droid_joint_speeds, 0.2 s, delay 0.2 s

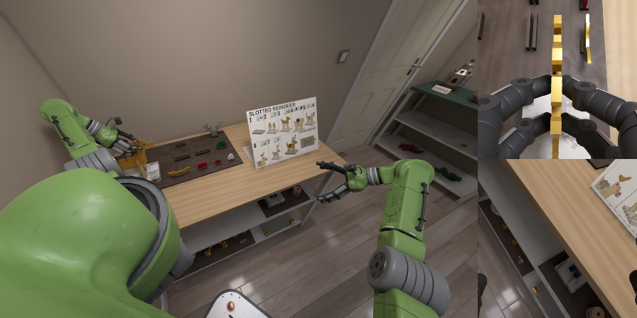R joints 1 31 43 30 102 -132 32, 623 -12 140, -9 78 -62, 89 34 29, 126, tips 18 -74 147, 18 74 147, -18 74 147, -18 -74 147. L joints 78 56 32 16 100 -153 54, 324 720 186, 47 -32 -82, -56 -83 0, 0, tips 19 7 146, 18 -9 146, -18 -9 146, -18 7 146. Torso joints 680. Base. Head 33 45. Camera 102 47 679, 59 38 -71, 54 -84 0

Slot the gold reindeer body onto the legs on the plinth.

[-0.01, 0.01, -0.01, 0.00, -0.01, 0.01, 0.00, 0.00, 0.000, 0.000, 0.000, 0.000, 0.000, 0.000, 0.000, 0.000, 0.000, 0.000, 0.000, 0.000, 0.00, 0.01, -0.06, 0.03, -0.03, 0.03, -0.03, 1.00, 0.000, 0.000, 0.000, 0.000, 0.000, 0.000, 0.000, 0.000, 0.000, 0.000, 0.000, 0.000, 0.000, 0.000, 0.000, 0.00, 0.00, 0.00]
